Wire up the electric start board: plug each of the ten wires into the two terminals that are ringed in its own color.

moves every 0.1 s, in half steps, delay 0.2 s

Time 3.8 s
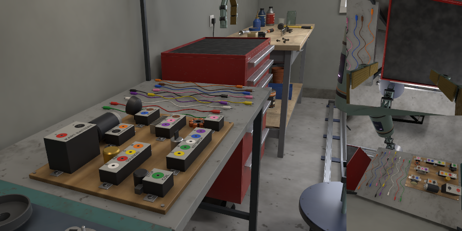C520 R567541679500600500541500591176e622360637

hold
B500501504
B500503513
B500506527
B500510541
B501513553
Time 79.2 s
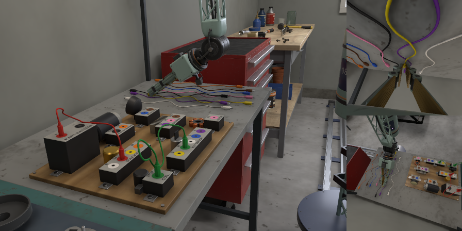C520 R474595585427556540452500412012e537429552

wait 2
R500490500
R502476496
R515462475506504499500
R527456453514510499500
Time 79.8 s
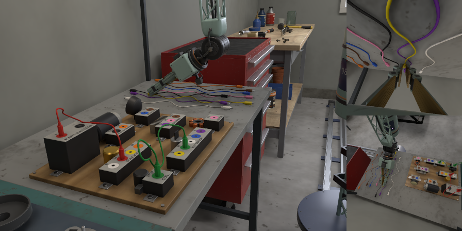C520 R474593585427556540452500412011e537429552

R538460430522516502500
R545468420526520503500
R545472412528522501500
R546474408526524497500
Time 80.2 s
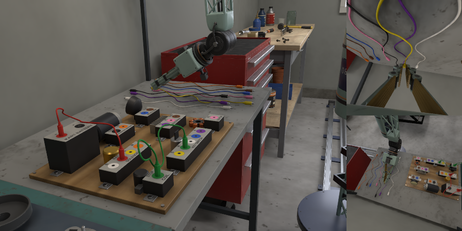C520 R480585575430552548447507415011e541423538

R544476404527526495500
R541478400525528493500
R539478394523530492500
R534478391519532488500
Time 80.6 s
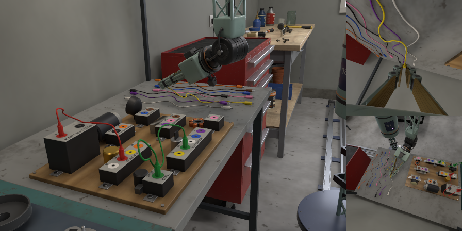C520 R489580557440543567435522427011e547425507

R528480388518530486500
R522480386512532481500
R519476377508534479500
R516474371501536474500
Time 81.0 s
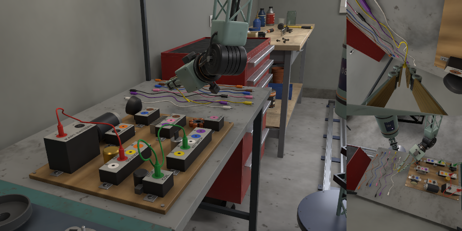C520 R495575534459538583424537446011e556429482

R512474371493536469500
R509472374485534466500
R509470380480532466500
R508470384473528467500
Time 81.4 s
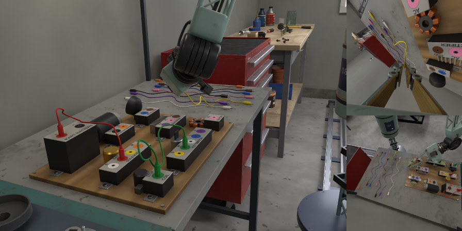C520 R499569508490544589422552466011e561434470

R507470392467522468500
R509470398463520470500
R506472402459516472500
R504474406457514471500
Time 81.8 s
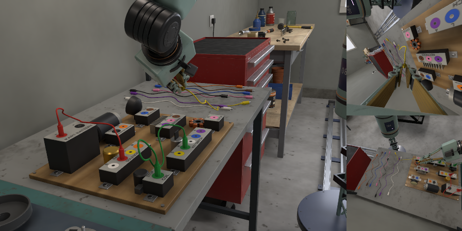C520 R500563484517559579430563467011e561437469

R500474409455510473500
R497478415452508477500
R495482417450506479500
R491484417448502482500
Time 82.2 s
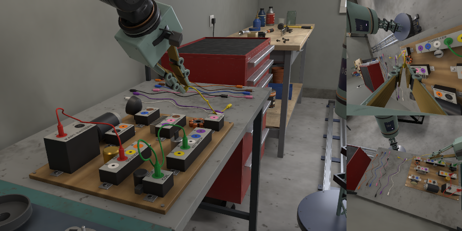C520 R501557465534575557439564453011e559436472

R487486418447500484500
R482490420445498486500
R480498419445498488500
R480512423445496490500
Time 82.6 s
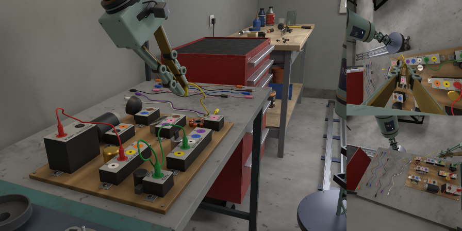C520 R499553447544585530447551433011e556436477

R480532427444494494500
R482556440446494496500
R486578462448494497500
R492588483454496499500
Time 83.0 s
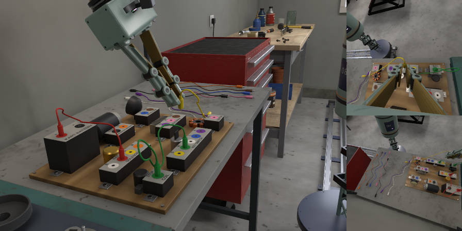C520 R495557432549587501454527415011e552439482

R494576497466500500500
R498556504480500502500
R500538504492500503500
R500522502
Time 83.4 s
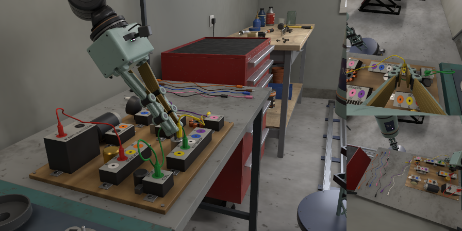C520 R494573429551583479457504410011e546446489

R500510502
hold
hold
hold
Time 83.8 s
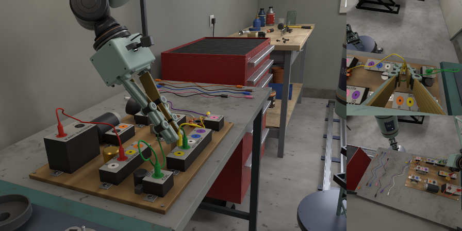C520 R494577429550584478457501410011e545448490

hold
hold
hold
R496506502
R492512501498500500500
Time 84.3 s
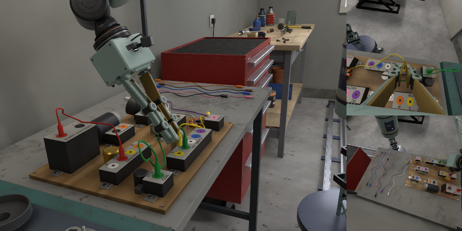C520 R494577429550584478457502410011e545448490

R494516501
R500512500
R506510499
R506508497
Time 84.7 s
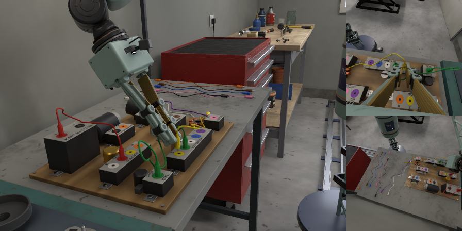C520 R492579429550583477457501410011e544450491

R502508498
R500510498
R500516500
R500518500
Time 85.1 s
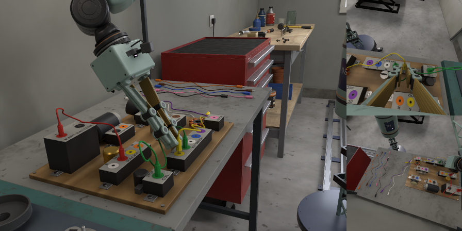C520 R493580429550584477457501410011e544450490

R500518500
R502522498
R502524498
R502522498
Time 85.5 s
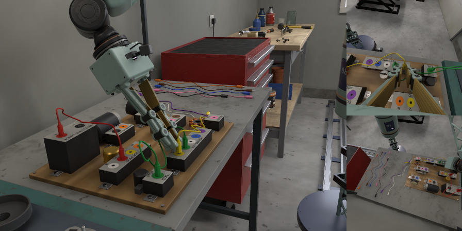C520 R493582429551583477457501410011e543453491

R500520498
hold
R500512498
R502506500
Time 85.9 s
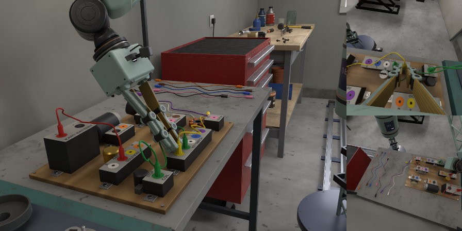C520 R493583429551583476457501410011e543454491

hold
R500504500
hold
hold
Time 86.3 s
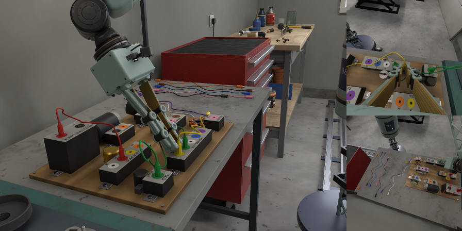C520 R493583429550583476457500410011e543452491

R500502498502500500510
R500500498
R500500498500500502500
hold
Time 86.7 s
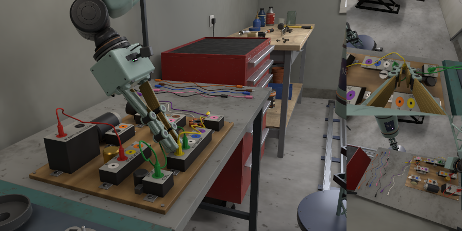C520 R493583429551583477457501410011e543453490

R500498502
hold
hold
hold
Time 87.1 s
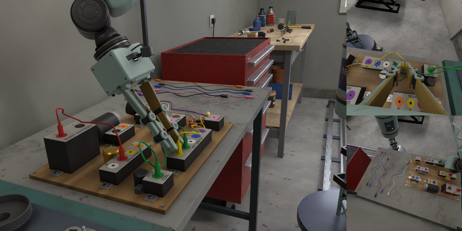C520 R493583429550584477457501410021e544452490

hold
R496490502
R489476505
R477454512
R468434517502502500500
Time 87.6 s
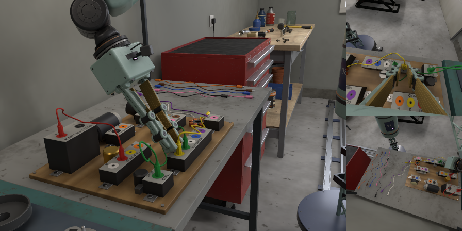C520 R493581429550584477457501410021e544451490

R461412528508506503500
R464402540517512508500
R482416554525518513500
R505444563533522516500
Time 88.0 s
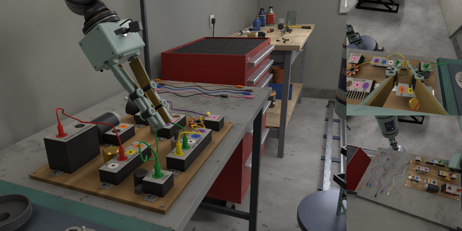C520 R486566434548585479454503411021e544446493

R527474569536526518500
R539494572540528518500
R547508573542528519500
R545514569544528519500
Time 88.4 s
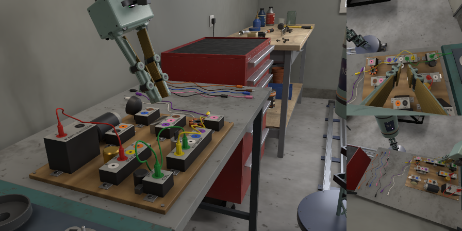C520 R488556447535593490438515423021e552424497

R545516567544528521500
R543518567544526521500
R541520565544526519500
R540522563544528519500
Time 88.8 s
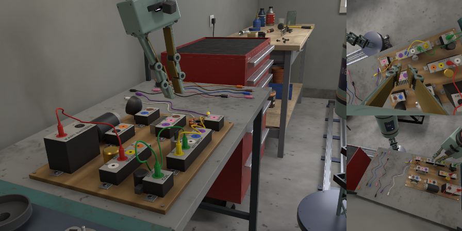C520 R497559462522597510421524444021e562408495

R540526563544528519500
R542528563544528519500
R542530563544530519500
R539532565544530519500
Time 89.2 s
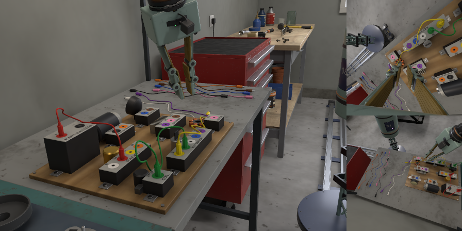C520 R505563475514593534408525469021e568403489

R539536566544528519500
R541540569544528519500
R543546571544528519500
R541552573542528517500
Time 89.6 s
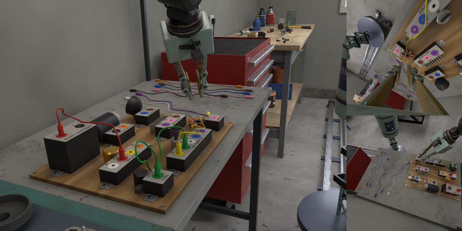C520 R513570488511582556401516496021e568409482

R534552562535524514500
R525548549527518511500
R517538532517510508500
R510530519510504503500
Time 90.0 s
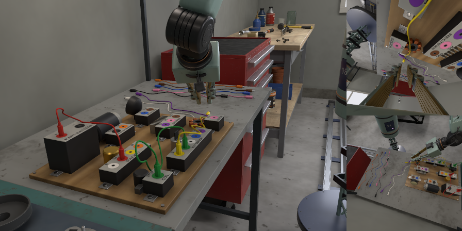C520 R520579502515567573402503518021e563423476

R505516511
R502508504
hold
R500502500
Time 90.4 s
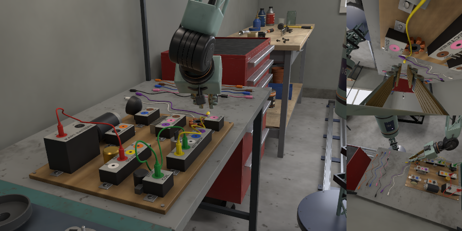C520 R522584506516563576402500521021e560431474

hold
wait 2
R501506506
R503512514502500500500
R505524527506502499500
